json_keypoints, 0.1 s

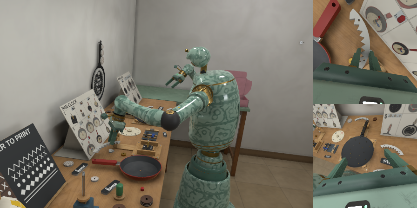R 372 -337 249, 62 44 -65, 54 -84 -5, 110. L 533 450 73, 20 16 -97, 63 -78 0, 24. Base. Camera 83 1542 631, 19 -94 -28, -97 -22 8
{"right": {"points": [298.1, -389.7, 327.2, 336.7, -282.2, 252.5, 407.4, -391.1, 245.5]}, "left": {"points": [509.6, 430.4, 189.5, 547.1, 432.6, 73.4, 519.1, 467.1, 73.5]}, "base": [0.0, 0.0, 0.000]}

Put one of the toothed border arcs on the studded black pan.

{"right": {"points": [298.0, -389.9, 327.0, 336.6, -282.4, 252.4, 407.4, -391.3, 245.4]}, "left": {"points": [494.2, 410.2, 221.8, 531.3, 407.5, 106.0, 512.3, 442.5, 105.9]}}
